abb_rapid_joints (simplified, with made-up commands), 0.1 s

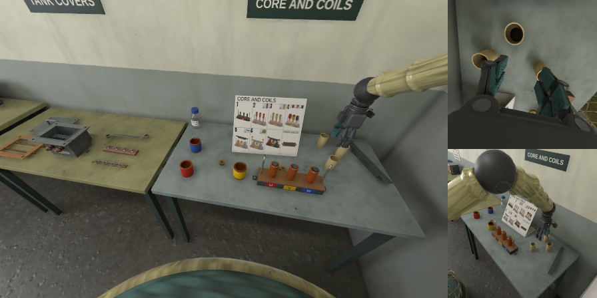R joints 133 28 13 87 -37 -53 -77, 826 -392 129, -1 0 -100, -100 1 1, 64. Torso joints 475. Base. Camera 132 14 640, 72 13 -68, 18 -98 0
MoveAbsJ [133.2,28.0,13.2,86.8,-36.5,-53.5,-76.9], v10, fine, tool0;
g_MoveTo 64.0;
Set_torso [474.6];
Set_base [0.0,0.0,0.0];

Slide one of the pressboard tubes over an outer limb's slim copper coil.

MoveAbsJ [130.1,29.3,13.5,81.2,-36.5,-54.9,-80.4], v300, fine, tool0;
Set_base [-0.1,0.0,0.0];
